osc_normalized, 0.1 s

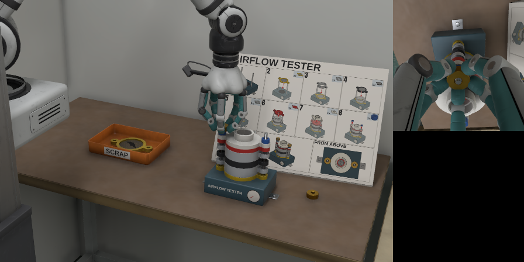R 389 -379 163, 0 0 -100, 50 -87 0, 22, tips 0 -19 147, 18 -5 147, 11 16 146, -12 15 147, -18 -6 147. Camera -783 -766 690, 85 33 -40, 37 -93 2

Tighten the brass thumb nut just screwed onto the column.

[-0.001, -0.004, -0.001, 0.000, 0.002, -0.316, 0.90, 0.000, 0.000, 0.000, 0.000, 0.000, 0.000, 0.000, 0.000, 0.000, 0.000, 0.000, 0.000, 0.000, 0.000, 0.000]
